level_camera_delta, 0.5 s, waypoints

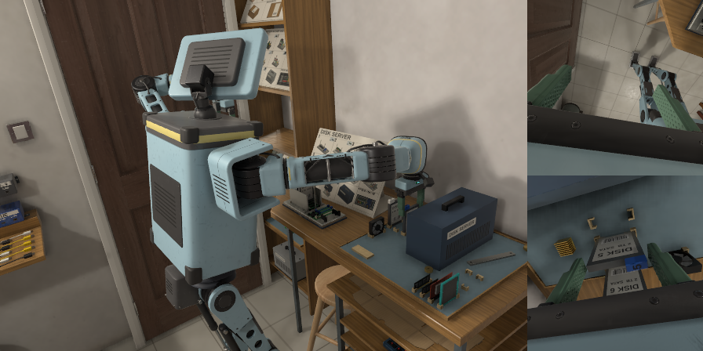R 439 688 1208, 0 100 0, -86 0 -51, 83. L -215 443 1670, 0 100 0, 58 0 -82, 110. Base. Camera 791, -4 39 92, 99 12 0

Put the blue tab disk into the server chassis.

R500511500500500500460 L500500500 B500500500
